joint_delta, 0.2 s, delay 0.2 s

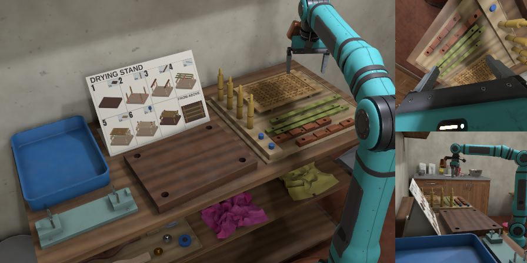R joints 24 -3 92 0 90 8, 581 -231 260, 0 0 -100, 52 85 -1, 110. Base. Camera -347 675 975, 70 -35 -62, -48 -88 -4

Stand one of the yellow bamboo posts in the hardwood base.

R395498513503489791452 B500500500
